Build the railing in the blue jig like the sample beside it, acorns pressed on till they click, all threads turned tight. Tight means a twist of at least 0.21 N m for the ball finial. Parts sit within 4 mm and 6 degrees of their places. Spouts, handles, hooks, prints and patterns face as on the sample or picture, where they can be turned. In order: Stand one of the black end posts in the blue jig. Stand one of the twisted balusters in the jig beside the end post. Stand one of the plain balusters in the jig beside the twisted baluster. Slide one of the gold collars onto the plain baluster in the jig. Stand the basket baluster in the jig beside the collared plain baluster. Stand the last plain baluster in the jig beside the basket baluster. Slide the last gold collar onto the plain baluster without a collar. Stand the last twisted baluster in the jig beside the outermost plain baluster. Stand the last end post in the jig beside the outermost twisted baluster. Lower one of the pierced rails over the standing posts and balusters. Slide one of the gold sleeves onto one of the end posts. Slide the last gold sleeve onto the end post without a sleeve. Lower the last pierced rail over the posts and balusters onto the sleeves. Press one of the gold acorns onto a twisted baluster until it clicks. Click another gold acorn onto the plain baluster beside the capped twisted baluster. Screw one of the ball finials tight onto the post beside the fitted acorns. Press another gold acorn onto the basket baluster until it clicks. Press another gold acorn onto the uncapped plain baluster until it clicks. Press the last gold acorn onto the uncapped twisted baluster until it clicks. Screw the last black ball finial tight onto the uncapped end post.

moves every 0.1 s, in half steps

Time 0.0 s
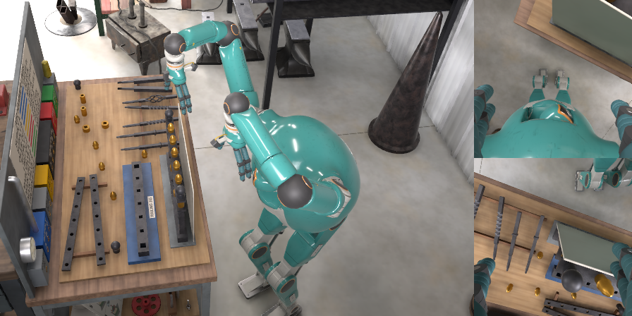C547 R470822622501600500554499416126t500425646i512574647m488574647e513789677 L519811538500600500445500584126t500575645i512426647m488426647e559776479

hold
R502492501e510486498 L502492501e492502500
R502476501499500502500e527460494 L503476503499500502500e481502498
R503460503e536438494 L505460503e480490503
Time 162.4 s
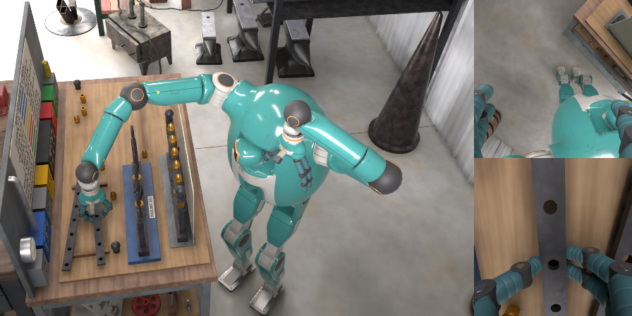C547 R404890538501600500403501477021t500481644i512520645m488520645e436801598 L557793511500600500423500564126t500575645i512426647m488426647e619769488

R500498500t500540474i500466484m500467484
R500498500i500466483m500466483
Rt500539474
hold
R500496500
R500488500
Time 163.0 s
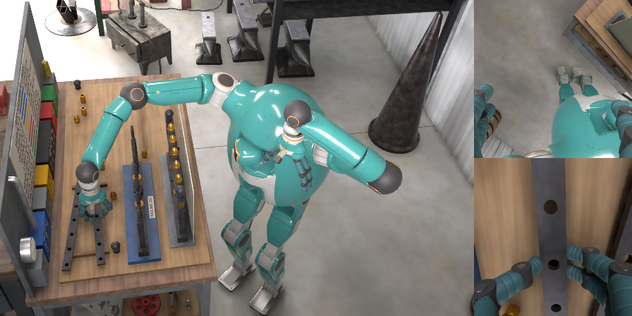C547 R404890538501600500403501477021t500482644i512520646m488520645e436800598 L557793511500600500423500564126t500575645i512426647m488426647e619769488

R500476500
R500456498
R502444500
R502438500
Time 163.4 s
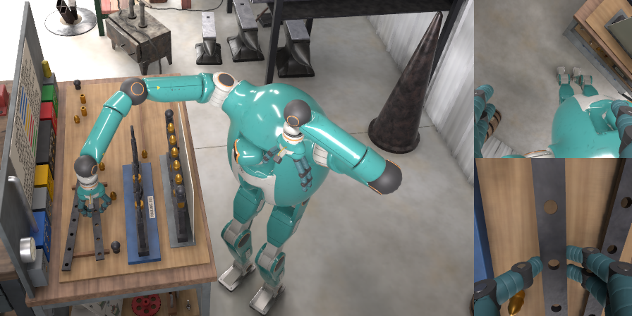C547 R404881538501600500403501477021t500482644i512520646m488520645e436796599 L557793511500600500423500564126t500575645i512426647m488426647e619769488

R500448500
R500470500
R500490500
R500496500
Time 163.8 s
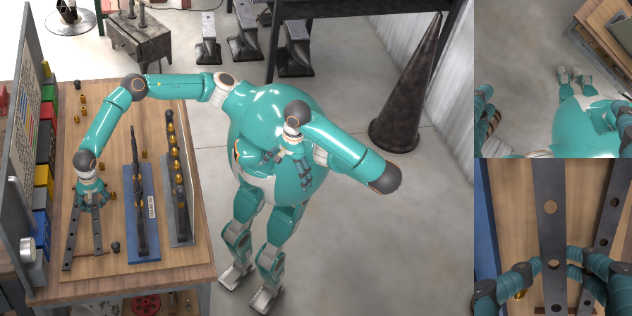C547 R403876538501600500403501477021t500482644i512520646m488520645e436793601 L557793511500600500423500564126t500575645i512426647m488426647e619769488

hold
R502494500
R506486502
R512474503
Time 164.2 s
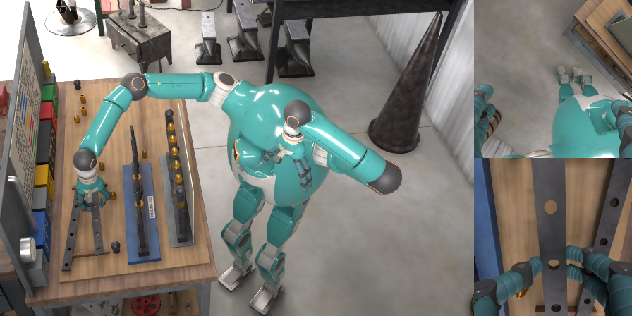C547 R404874538501600500403501477021t500482644i512520646m488520645e436793601 L557793511500600500423500564126t500575645i512426647m488426647e619769488

R520450506500502500500
R529430508e510450523
R537412511500502502500e516438531
R543402513500502502500e515440535
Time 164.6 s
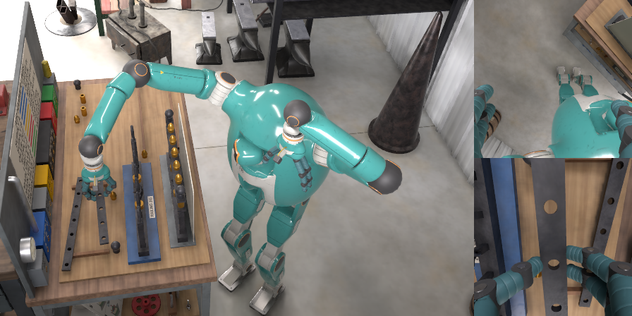C547 R411859540500600500402500478021t500482644i512520646m488520645e438783606 L557793511500600500423500564126t500575645i512426647m488426647e619769488

R545400513500502502500e517444537
R545400515e519448534
R543400513500502500500e522452532
R547400514500504500500e520458530
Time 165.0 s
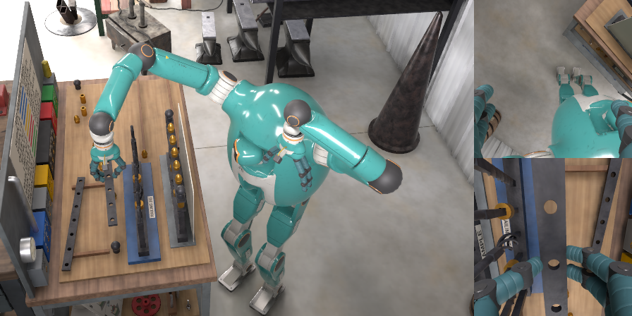C547 R421837544499600499402499480021t500482644i512520646m488520645e442771614 L557793511500600500423500564126t500575645i512426647m488426647e620769488

R551410516500504502500e520458528
R553422516e522464528
R547442514e516472521
R539472511502502500500e511484515
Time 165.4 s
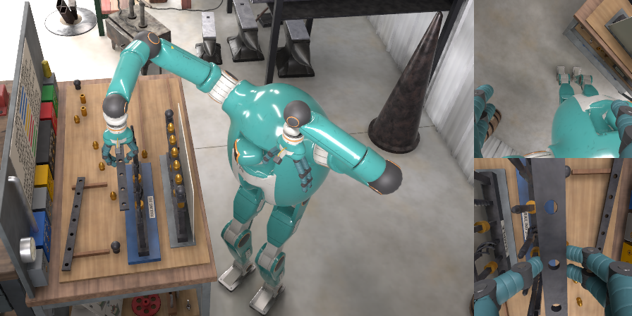C547 R430825547498600500402498481021t500482644i512520646m488520645e446764620 L557794510500600501423500564126t500575645i512426647m488426647e619769488

R524484506
R510502503
R502502500
R500498500
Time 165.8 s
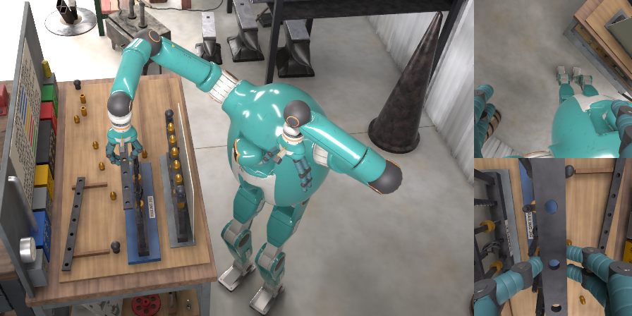C547 R433824548498600500402498482021t500482644i512520646m488520645e447763621 L557793510500600500423500564126t500575645i512426647m488426647e620769488

hold
hold
R516502503
R530508506498502500500
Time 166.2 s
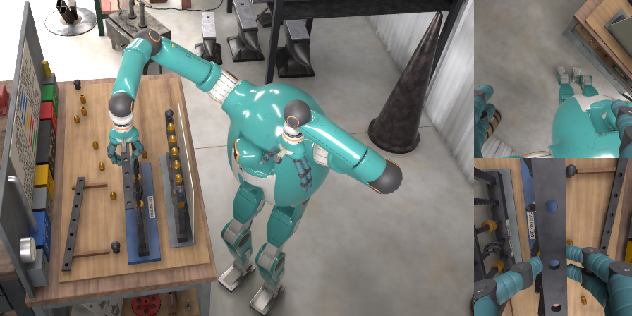C547 R435825548498600500402498482021t500482644i512520646m488520645e447763622 L557793510500600500423500564126t500575645i512426647m488426647e620769488

R535508509
R534508507500502498500
R520506504
R506506500
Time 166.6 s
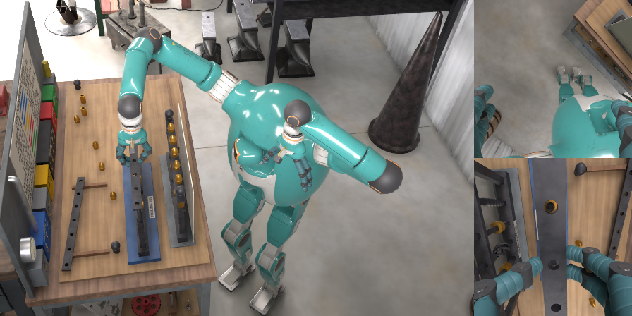C547 R441827549498600500401498483021t500482644i512520646m488520646e447763624 L557793511500600500423500564126t500575645i512426647m488426647e620769488

R500508500
R500510500
R500510502
R502512502
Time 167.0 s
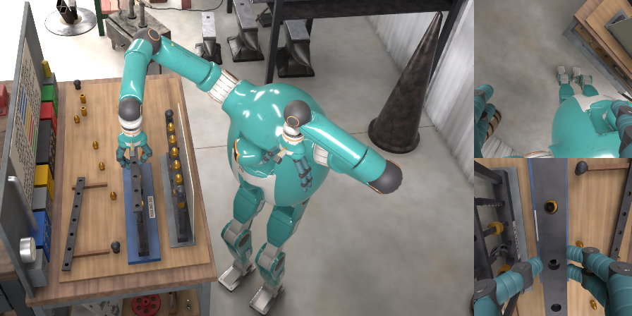C547 R441830549499600500401499483021t500482644i512520646m488520646e446763624 L557793511500600500423500564126t500575645i512426647m488426647e620769488

R502516500
R500518500
R500522500e500500496
R500526500
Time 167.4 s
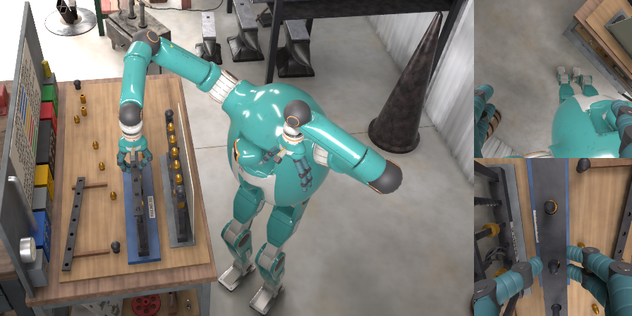C547 R441836549499600500401499483021t500482644i512520646m488520646e446764623 L557793511500600500423500564126t500575645i512426647m488426647e620769488

R502530500
R500534500
R500532500
R500526500
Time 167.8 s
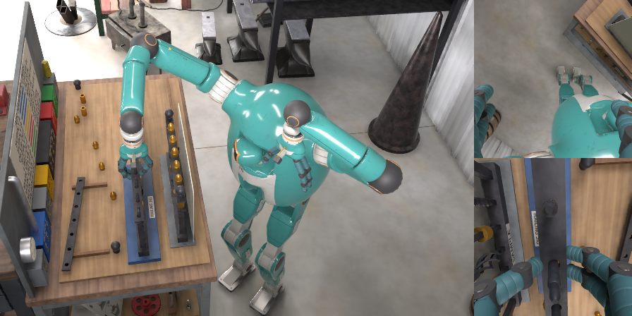C547 R441844549499600500401499483021t500482644i512520646m488520646e444767622 L557793510500600500423500564126t500575645i512426647m488426647e620769488

R502518500
R502512500
R502506500t500539475i500465482
hold
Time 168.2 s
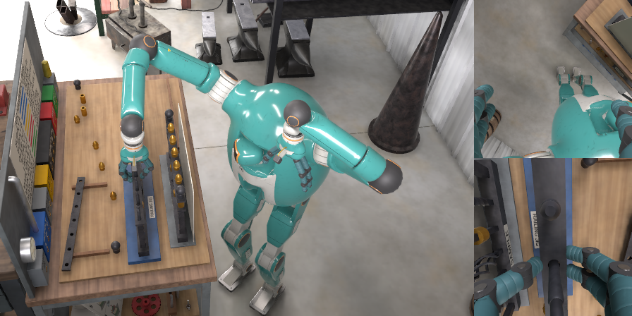C547 R441847549499600500401499483021t500482644i512520646m488520646e444768621 L557793511500600500423500564126t500575645i512426647m488426647e620769488

R500496500
hold
R500500500t500531483i500473488m500473488
Rt500511496i500490497m500490497
R500498500t500499500i500501500m500501500
Rt500498500i500502500m500502500
Rt500498500i500502500m500502500
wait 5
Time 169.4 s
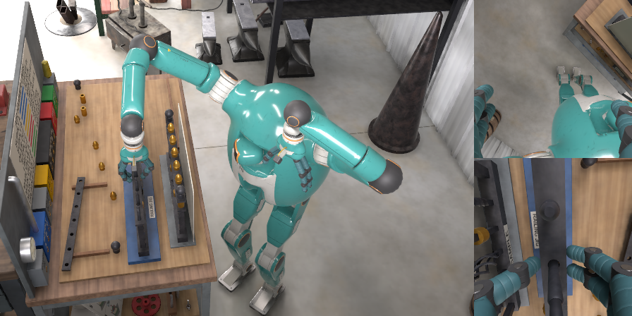C547 R441847549499600500401499483028t500478644i512523646m488523646e443768621 L557793511500600500423500564126t500575645i512426647m488426647e620769488

R500492500t500492500i500508500m500508500
R500482500t500487501i500513500m500513500
R500468502t500487501
R500456502e511484509
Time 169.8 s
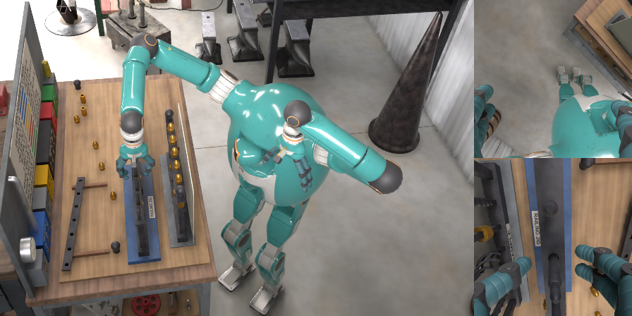C547 R441843549499600500401499483048t500467645i512533646m488533646e444767622 L557793511500600500423500564126t500575645i512426647m488426647e620769488

R500446500e514480507
R500440500e511484509
R500432500t500499500e515478511
R494446506
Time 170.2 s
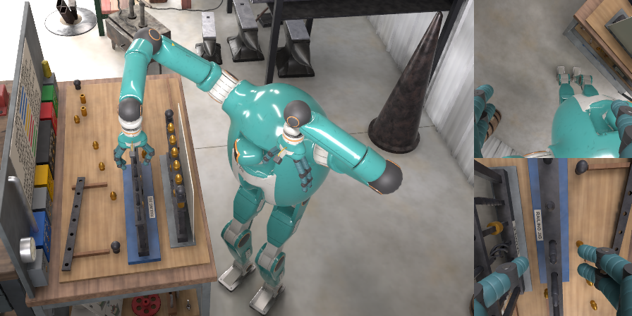C547 R441830550499600500401499483054t500464645i512535646m488535646e447763624 L557793511500600500423500563126t500575645i512426647m488426647e620769488

R479448514
R460468529500502500500
R439480543500504500500
R422490554500506500500e479530539
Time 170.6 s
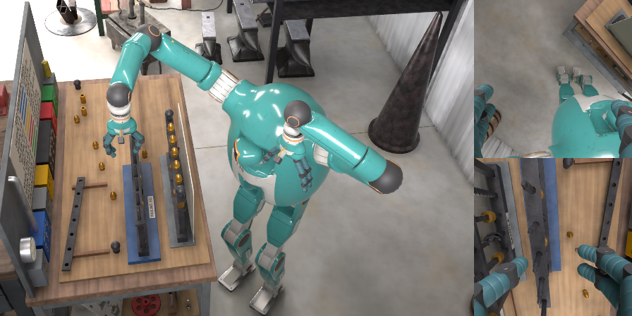C547 R430822557499600499401499485055t500463645i512535646m488535646e446764629 L557793511500600500423500564126t500575645i512426647m488426647e620769488

R411496561500506500500
R411500563500504500500
R413496562500504502500
R411498561502506502500
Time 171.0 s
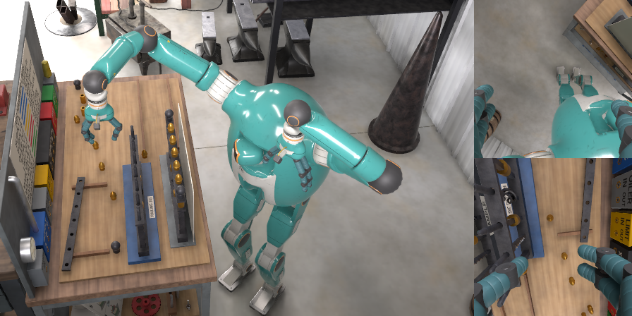C547 R410821570499600499401498489055t500463645i512535646m488535646e442770638 L557793511500600500423500564126t500575645i512426647m488426647e620769488

R411498561502506500500e495512512
R409500563502504500500e496510506
R411498561500504500500
R413498562500506500500
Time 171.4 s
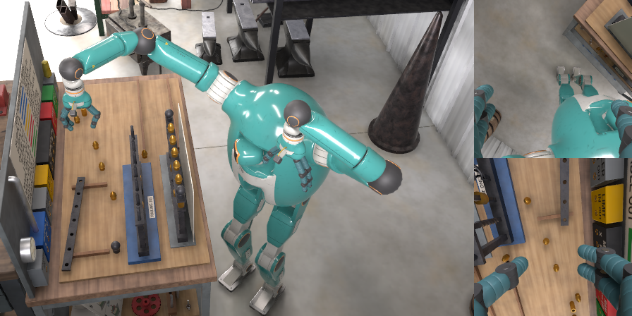C547 R393821582499600499400499492055t500463645i512535646m488535646e441774639 L557793511500600500423500564126t500575645i512426647m488426647e619769488

R411500563502506502500
R413502562502504502500
R421506566500506500500
R435514567500508500500
